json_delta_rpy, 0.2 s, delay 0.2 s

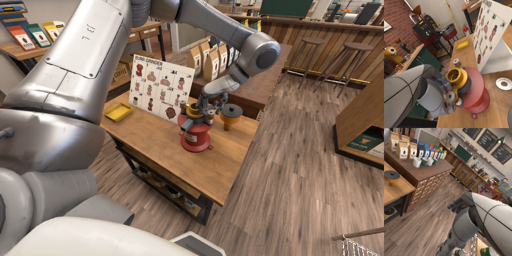R 406 -390 444, 0 0 -100, 100 0 0, 104, tips 9 -10 133, 25 112 135, 7 113 135, -11 113 131. L 532 138 218, 0 -1 -100, 42 -91 1, 28, tips 15 -29 134, 25 -73 135, 7 -73 135, -11 -44 71. Base. Head 25 45. Camera 128 31 546, 64 30 -71, 42 -91 0

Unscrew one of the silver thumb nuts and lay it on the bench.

{"right": {"position": {"x": 0.2, "y": 0.5, "z": 0.1}}, "left": {"position": {"x": -0.2, "y": 0.7, "z": 0.4}, "rotation": {"roll": 0.1, "pitch": 0.2, "yaw": -25.1}}}
